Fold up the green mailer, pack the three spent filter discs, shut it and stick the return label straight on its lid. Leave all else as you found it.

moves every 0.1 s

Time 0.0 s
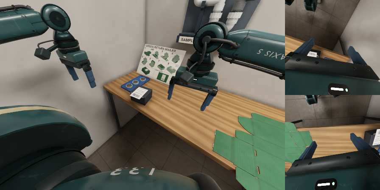C539 R539563317500600499413501548110e594518267 L435553339501600500413500549110e383512286 E530539

hold
E489500
E464501
E432503
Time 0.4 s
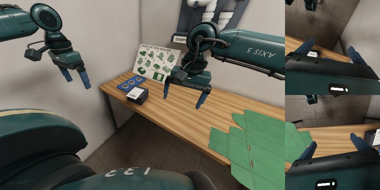C539 R533563320500600499409501542110e591518274 L427553334501600500409500542110e379512277 E525539

E406504
E400504
E416503
E448502
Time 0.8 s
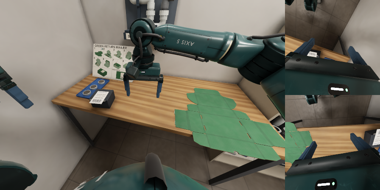C540 R496563326501600499400501504110e567517305 L392553299500600501400500505110e370511228 E503540

hold
hold
hold
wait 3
E496500
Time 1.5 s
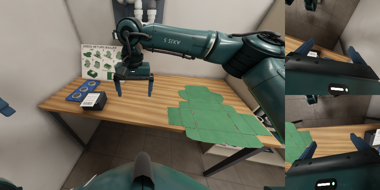C540 R490563326501600499400501499110e563517309 L389553293500600501400500499110e370511221 E500540

E478500
E448500
E413500
E384500
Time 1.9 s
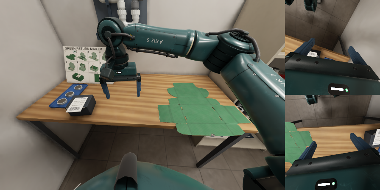C540 R474563323501600499402501482110e548517319 L379553274500600501402500482110e373511199 E490540

E366500
E362500
E373500
E399500
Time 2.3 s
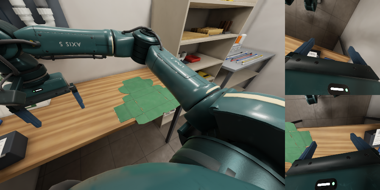C540 R432563299501600500422501437110e500517331 L372553211500600501422500438110e402511143 E462540

E435500
hold
hold
hold
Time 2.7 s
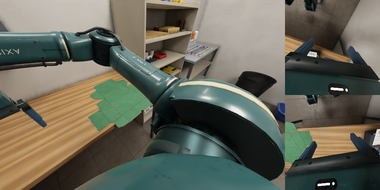C540 R415563278501600500443501418110e471517327 L383553176500600501443500418110e431511119 E446540

hold
hold
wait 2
E513501
E539503
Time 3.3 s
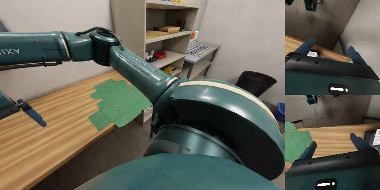C540 R416563279501600500442501419110e472517328 L382553178500600501441500419110e429511120 E446540

E573506
E606510
E629512
E639513
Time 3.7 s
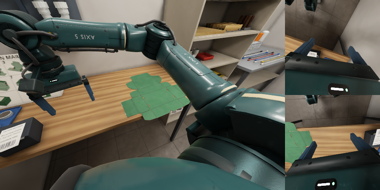C542 R445562310501600500413501451110e516516330 L371552233500600501413500451110e390510161 E471542

E634512
E614510
E581507
hold
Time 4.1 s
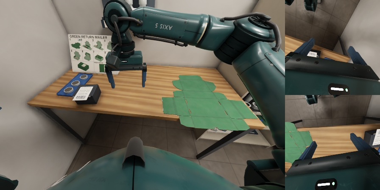C545 R484561326501600499400501492110e557516314 L385551287500600501400500493110e371510214 E496545

hold
hold
hold
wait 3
B500499499
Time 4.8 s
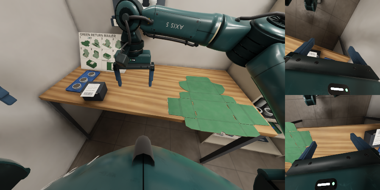C545 R491561327501600499400501499110e563516310 L389551295500600501400500499110e370509223 E500545

B500496494
B500490488
B501484480
B501479474
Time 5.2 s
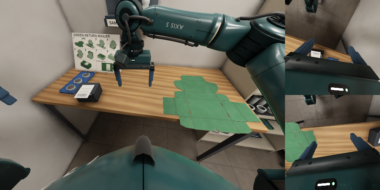C545 R491561327501600499400501499110e561516310 L389551295500600501400500499110e369510221 E500545

B500474468
B500470463
B500467459
B500465456
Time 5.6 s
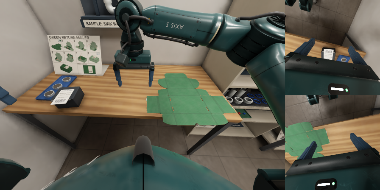C545 R491561327501600499400501499110e560516311 L389551295500600501400500499110e368509220 E500545

B500464454
B500463453
B500463453
B500464454
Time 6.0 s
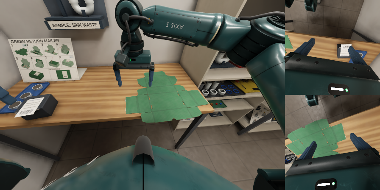C545 R491561327501600499400501499110e560516311 L389551295500600501400500499110e368509220 E500545

B501466457
B501469461
B500473465
B500477470
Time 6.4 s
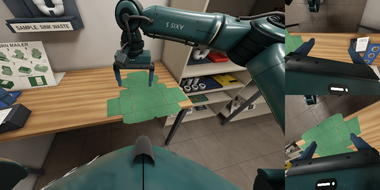C545 R491561327500600499400500499110e561516310 L389551295500600501400500499110e369509221 E500545

B500481477
B501486484
B500492490
hold
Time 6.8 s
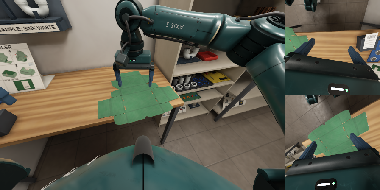C545 R491561327500600499400500499110e563516310 L389551295500600501400500499110e370509222 E500545

hold
hold
hold
hold
hold
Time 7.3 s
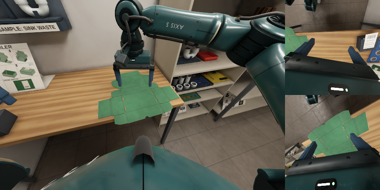C545 R491561327501600499400501499110e563516310 L389551295500600501400500499110e370509223 E500545

R518491497502500500500
R536481493504500500500
R545476491505500500500
R544477491505500500500
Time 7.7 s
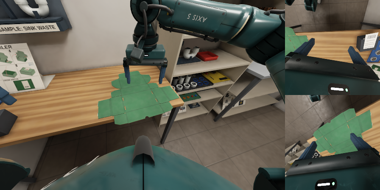C545 R502555325500600504400500499110e575513307 L389551295500600501400500499110e370510223 E500545

R543477492505500500500
R544477492504500500500e540490479
R544477491504500500500e540483472
R544477491505500500500e538486470
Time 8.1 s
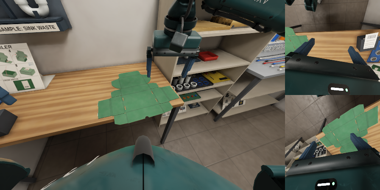C545 R521545321500599511400500499110e592508298 L389551295500600501400500499110e370510223 E500545

R543477491505500500500e535494472
R544477492504500499500e533494470
R544477492504500499500e532492466
R540479492504500500500e528497469
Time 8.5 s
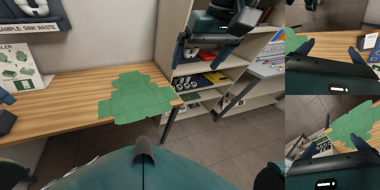C545 R540535318500598518400500499110e607505285 L389551295500600501400500499110e370510223 E500545

R525487495503500500500
R509495499
hold
hold
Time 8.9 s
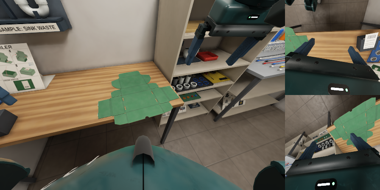C545 R546532317499598521400500499110e612506280 L389551295500600501400500499110e370510223 E500545

hold
hold
hold
L500502501500499499500
L500505503501498498500e498506501
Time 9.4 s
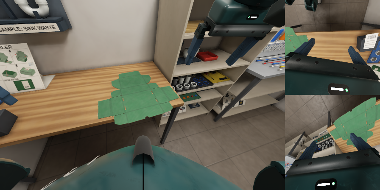C545 R546531317500598521400500499110e612505280 L389552295501600501400501499110e370510223 E500545

L500509505502497497500e496511501
R500500500 L501513507503496496500e495515502
L503517510503495495500e494518504
L505520513503495494500e493522507
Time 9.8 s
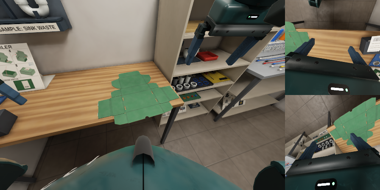C545 R546531317500598521400500499110e612505280 L390558299507600505401508493110e368515224 E500545

L507522516503494494500e493524511
L511524519504494493500e494525513
L516526522504494492500e494529516
L521526526503495492500e495528522
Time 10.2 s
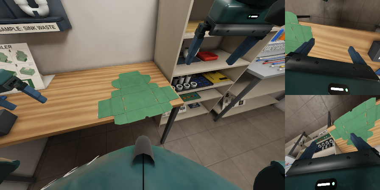C545 R546531317500598521400500499110e612506280 L395568307517598511403519485110e365527229 E500545

L527526529503496493500e496525527
L532525530503497494500
Re500501500 L538522532504498495500e502522534
L542520532504499496500e503518537
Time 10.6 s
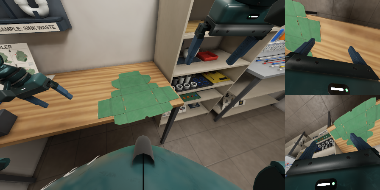C545 R546531317500598521400500499110e612505280 L407577318524596515405527482110e364537241 E500545

Re500500500 L547516533504501497500e507511541
L549515530504502499500e510505544
L548510528505502501500e511499541
L547508524505502502500e514493541
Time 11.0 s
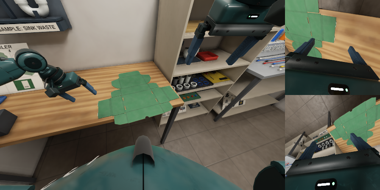C545 R546531317500598521400500499110e612505280 L430583333526594521405529487110e368540260 E500545

L544506522506503504500e516488540
Re500500500 L540504520506503505500e518483536
L535503517507503506500e519478532
L529502515507503507500e520474528
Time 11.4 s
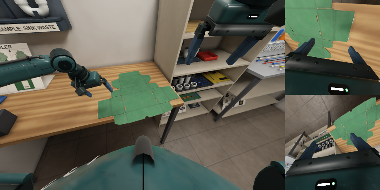C545 R546531317500598521400500499110e611506280 L446585341519594529403522493110e376533276 E500545

L523500514507503508500e520473524
L517499513508502508500e519473519
L512499512508501508500e520472516
L508498511507501508500e517475512
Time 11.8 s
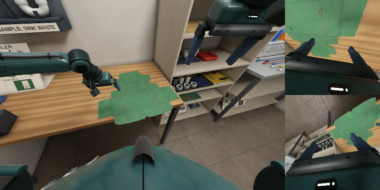C545 R546531317500598521400500499110e612505280 L453585347509592539401510498110e384521285 E500545

L505497510506501507500e516478509
L502497508505501506500e514480506
L500497507505501505500e512482504
L499497506504500504500e510486503
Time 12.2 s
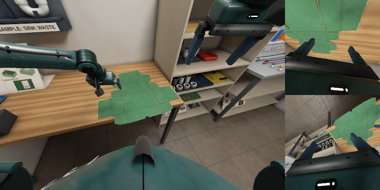C545 R546531317500598521400500499110e611506280 L454583350501589545400502500110e390513288 E500545

L500498504503500503500e506491502
Le503496501
hold
hold
hold
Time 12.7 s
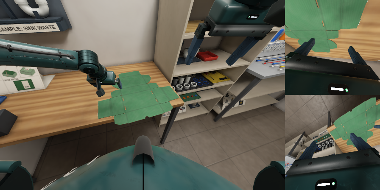C545 R546531317500598521400500499110e612506280 L454583351500588547400500500110e392510288 E500545

B506502500
B519506500
B534510500
B544512500
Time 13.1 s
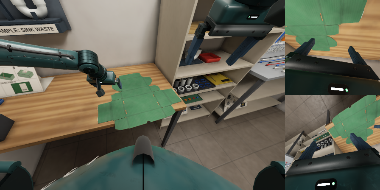C545 R546531317500598521400500499110e612506281 L454583351500588547400500500110e392510289 E500545

B543511499
L500500500 B533509499
B517505500
hold
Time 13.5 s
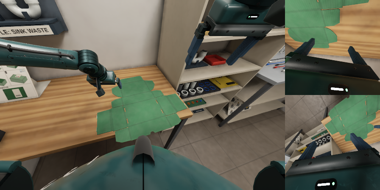C545 R546532317500598520400500499110e612505280 L454583351500588547400500500110e392510288 E500545

hold
hold
hold
hold
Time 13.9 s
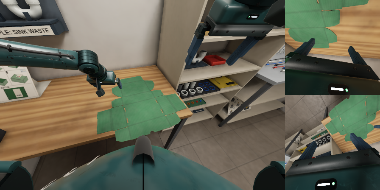C545 R546531317500598521400500499110e612506280 L453583351500588547400500500110e392510288 E500545

hold
R494517512500498501500 L502505499497498499500
R487533525501496501500 L503509498493496498500
R484542531501495501500 L504512499492495498500
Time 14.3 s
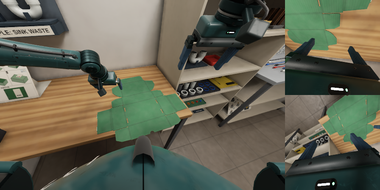C545 R543540323498598521400499496110e611508283 L454585350500591542400502496110e393511289 E500545

R484541530501494501500 L504511498492495498500
R484540530501494501500e492515516 L504511497492495498500
R484541531501495501500e490514516 L504511498492495497500
R485541531501495502500 L504512498492495497500
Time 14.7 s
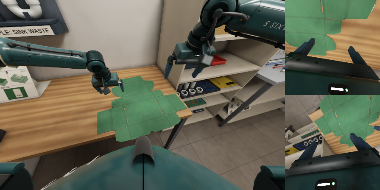C545 R536558336495597522401498487110e606515291 L456590349500595531401504488110e396513293 E500545

R485540531501494502500 L504511498492495498500
R484540531501494501500 L505511498492495498500
R484541530501495501500 L504511498492495498500
R484540530501495502500 L504511498492495497500
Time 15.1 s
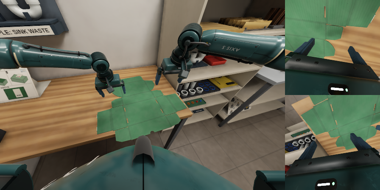C545 R529575348491597522402496479110e600523298 L458595349502598519402506480110e399516296 E500545

R485540531502495502500 L504510498492495497500
R484540531502495501500 L504511497492495498500
R484541530501495501500 L504511497492495498500
R484540531501495502500 L505511498492495498500
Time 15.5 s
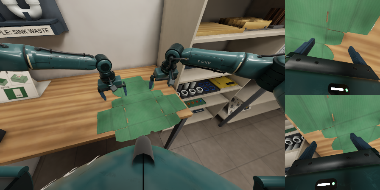C545 R523593361488597522404494472110e592532304 L460600347504600508404506472110e401520298 E500545

R486538529501495502500 L505509499492495498500
R491524518501497501500 L503506499495497498500
R497508507501499500500
hold
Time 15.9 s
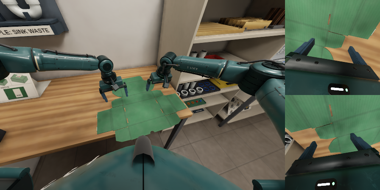C545 R519601367486597522405494468110e585538308 L461602347506600502406507468110e403522300 E500545

hold
L500500500
Le501497500
hold
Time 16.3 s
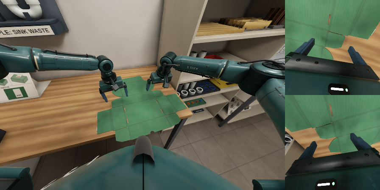C545 R520601367486596523405494468110e585538307 L461602347506600502406507468110e403522300 E500545

R500500500
R502507500 L501507500
R505518500500499500500 L502517501
R506526500 L503523501
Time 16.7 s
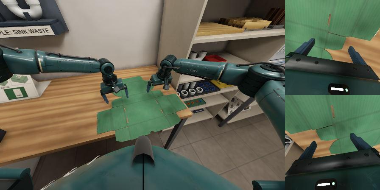C545 R521606367486596522406494467110e586540307 L461606347506600502405507468110e403523301 E500545

R505525499500499500500 L503520501500501500500
R503519499500499500500 L503514501
R501514500e499503500 L502510501
R497509499 L503506502
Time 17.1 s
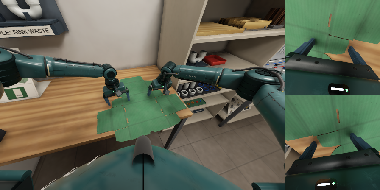C545 R522613367486596522406494466110e586543307 L462611348506600502405506469110e405527303 E500545

R493505498 L506504502
R490505497 L509503503
R487504495 L511503504
R488504495 L509503503e506500503
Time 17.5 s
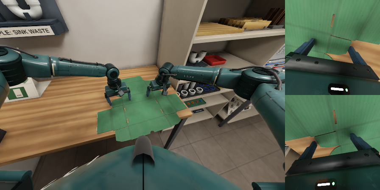C545 R520613366488596523406496467110e584543308 L464612349504600501405504468110e408527304 E500545

hold
hold
hold
R489504504 L500502508
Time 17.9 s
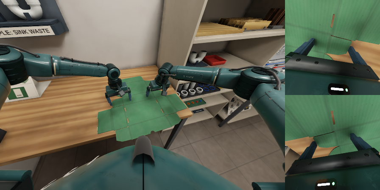C545 R520613366489597523406497467110e584543308 L464612349504600501405504468110e409527305 E500545

R483504510499500503500 L494502516501501497500
R476504518 L486502526501502497500
R472503522499500504500 L482502530
R473503520499500504500 L484502527501502497500
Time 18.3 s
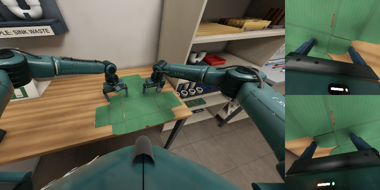C545 R513613375489597524405497469110e574544311 L458612358504600501405504469110e409529305 E500545

R477503515 L488502521
R483503507499499503500 L494503513501502498500
hold
R491503499
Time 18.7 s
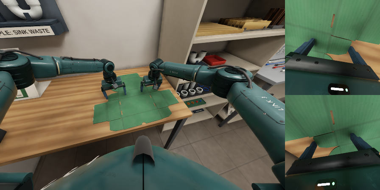C545 R510613378490597524405497470110e567545312 L455612362504600500405504470110e409531306 E500545

hold
L502502504501501499500
R490500498501499496500 L503500504499502505500
R489496497503499490500 L505496503498502510500
R488491497 L507491502498501507500
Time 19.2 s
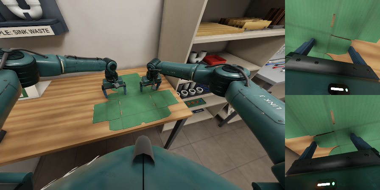C545 R510613378496597525405503470110e564543313 L455611362498600499404497471110e414530307 E500545

R488488496500498501500 L508488502500501500500e507491502
R489486496497498510500 L509486502503501491500
R489486496495499517500 L508486501505501484500
R491488497494499520500 L507487501506500480500
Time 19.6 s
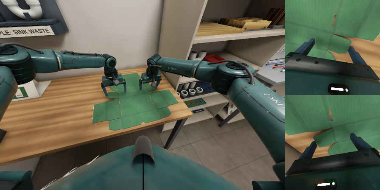C545 R509607378490597524405498470110e567541312 L455606363502600501404502471110e411527305 E500545

R492488497494499521500 L507487501506500479500
R492488497494499521500 L506487501506501479500
R492488497493499521500 L507488501506501479500
R488489496493499521500 L511488502506500479500
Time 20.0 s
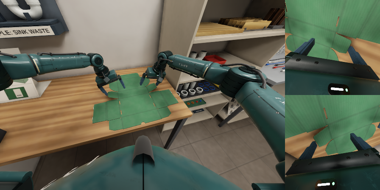C545 R509601377465592516409471471110e575544311 L456600363528596509408529473110e397530298 E500545

R482490494493499521486 L517488504506500479486
R473494491493499521500 L526492506506501479500e491512494
R466501489493498520471 L533498509505501479468e497515498
R466513489493497517500 L535509509504501482500e501521502
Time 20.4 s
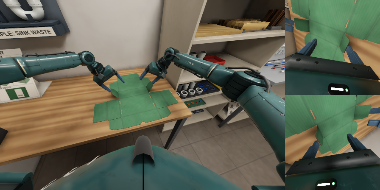C544 R503592377444582512419449473087e578547311 L461591366549585516418552475090e392532296 E500545

R476526492493498512475 L526525507502501487472
R484524497495500509500 L516532504501501492500
R487508496499500506477 L513510503503500493480
R490513495 L510512501
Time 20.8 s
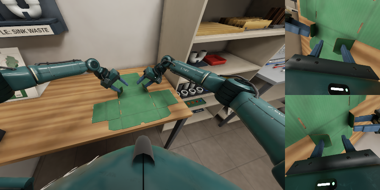C545 R495600373435576506426438475053e575554309 L469599366559579517425562477054e394539296 E500545

R491519497499500501489 L508519503501500498489
R495515499 L505515502
R499506500500500498503 L501506500500500502503
R508489502502500493500 L492489498498500507500
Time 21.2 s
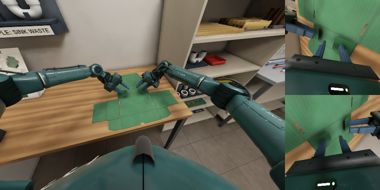C545 R493606372435576506426438476043e573557309 L471604367560578518425562478042e396542297 E500545

R515476503504500488512e504487503 L486476495496500512513e501470501
R518481502506500485500e508472504 L484480492495500515500
R517496499505501483512e506473503 L487494489495500517512
R517503498505501483500e504479502 L488503489495500517500
